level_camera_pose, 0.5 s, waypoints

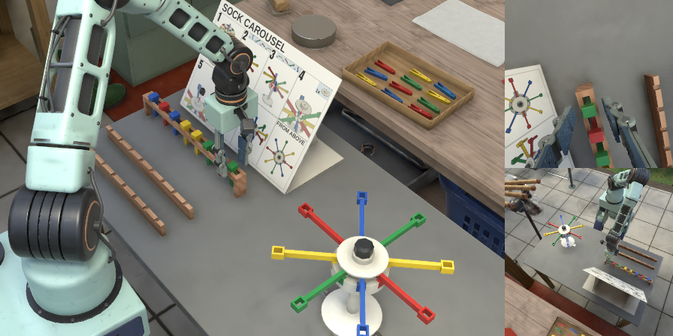R -38 1066 1079, 0 100 -1, -77 -1 -64, 45. Base. Camera 1152, 0 71 70, 100 0 0
R491767520500600499423499436045 B500500500

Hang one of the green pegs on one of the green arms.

R490766520500600499422499437000
